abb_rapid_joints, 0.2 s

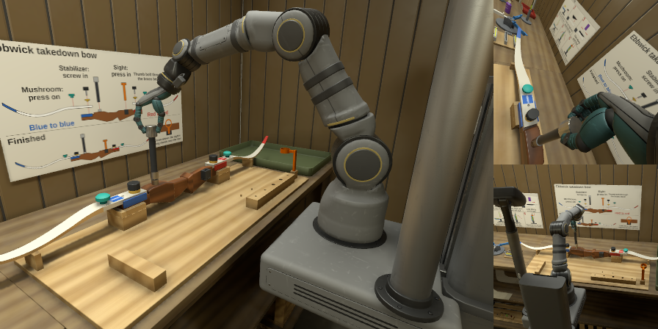R joints -18 24 -23 80 37 51 -50, 582 71 249, -1 0 -100, 84 54 -1, 22, tips 13 20 104, 20 55 105, 5 56 106. Torso joints 581. Base. Camera -30 577 388, 50 -82 -29, -85 -53 3
MoveAbsJ [-17.6,23.7,-22.9,80.0,37.2,51.3,-50.3], vmax, fine, tool0;
g_MoveTo 22.5;
Set_thumb [12.6,20.4,104.5];
Set_index [20.5,54.8,105.2];
Set_middle [4.8,56.2,105.6];
Set_torso [580.9];
Set_base [0.0,0.0,0.0];

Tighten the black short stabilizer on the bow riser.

MoveAbsJ [-42.7,23.2,-44.0,86.2,15.8,40.6,0.9], vmax, fine, tool0;
g_MoveTo 7.3;
Set_thumb [15.6,44.4,96.5];
Set_index [18.5,43.8,101.7];
Set_middle [4.8,43.7,100.1];
Set_torso [582.2];
